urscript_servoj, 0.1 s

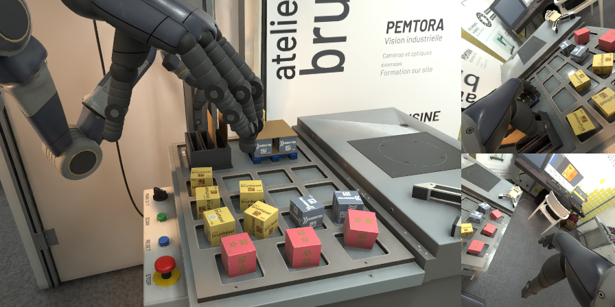R joints -83 78 47 113 -79 -100 -20, 398 -24 1040, 0 0 -100, 100 0 0, 96, tips 15 -12 123, 21 106 124, 4 106 125, -13 107 122, -28 104 102. L joints 78 28 -32 110 35 -98 -20, 389 454 850, 0 1 -100, -99 -14 0, 58, tips 15 -11 125, 21 -83 126, 4 -84 125, -13 -84 121, -28 -86 110. Torso joints 495. Base. Camera 458 -308 1157, -5 89 -44, 100 4 -2
servoj([-1.4454, 1.3666, 0.8178, 1.9784, -1.3869, -1.7471, -0.3559]) # right
rq_move(0) # right
set_thumb([0.015, -0.012, 0.123]) # right
set_index([0.021, 0.106, 0.124]) # right
set_middle([0.004, 0.106, 0.125]) # right
set_ring([-0.013, 0.107, 0.122]) # right
set_little([-0.028, 0.104, 0.102]) # right
servoj([1.3538, 0.4903, -0.5638, 1.9163, 0.6187, -1.7054, -0.3484]) # left
rq_move(101) # left
set_thumb([0.015, -0.011, 0.125]) # left
set_index([0.021, -0.083, 0.126]) # left
set_middle([0.004, -0.084, 0.125]) # left
set_ring([-0.013, -0.084, 0.121]) # left
set_little([-0.028, -0.086, 0.110]) # left
set_torso([0.495])
set_base([0.000, 0.000, 0.0000])

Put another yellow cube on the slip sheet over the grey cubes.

servoj([-1.4457, 1.3661, 0.8180, 1.9779, -1.3863, -1.7465, -0.3549]) # right
servoj([1.3970, 0.3130, -0.5964, 2.0509, 0.5626, -1.7206, -0.4163]) # left
set_middle([0.004, -0.083, 0.125]) # left
set_base([0.000, 0.000, -0.0001])
